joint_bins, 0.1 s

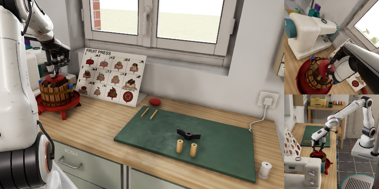R joints -60 14 96 -26 38 16, 400 575 215, 1 4 -100, 70 71 4, 17, tips 22 40 176, 21 93 178, 10 64 89, -15 61 79, -31 60 72. Torso joints 529. Base. Camera -15 -449 582, 65 63 -42, 71 -71 3

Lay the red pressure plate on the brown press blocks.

128 127 125 128 132 125 41 128 125 128 128 131 128 128 128 130 128 127 130 128 128 130 128 128 128 128
